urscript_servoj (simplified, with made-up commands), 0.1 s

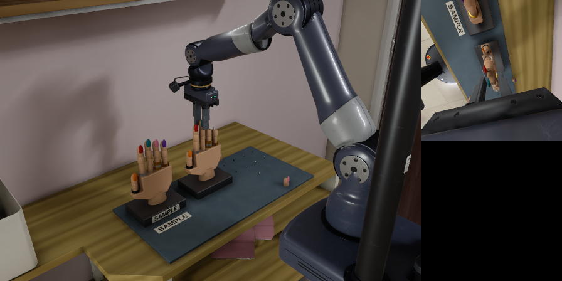R joints -7 39 71 -1 68 -85, 579 59 241, 4 0 -100, 100 3 4, 27. Torso joints 550. Base. Camera -308 746 745, 69 -56 -45, -64 -77 -3
servoj([-0.1150, 0.6827, 1.2329, -0.0094, 1.1854, -1.4775])
rq_move(192)
set_torso([0.550])
set_base([0.000, 0.000, 0.0000])

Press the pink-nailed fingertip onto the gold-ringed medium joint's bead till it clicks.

servoj([-0.1146, 0.6811, 1.2288, -0.0093, 1.1919, -1.4779])
rq_move(180)
set_base([0.000, 0.000, 0.0002])
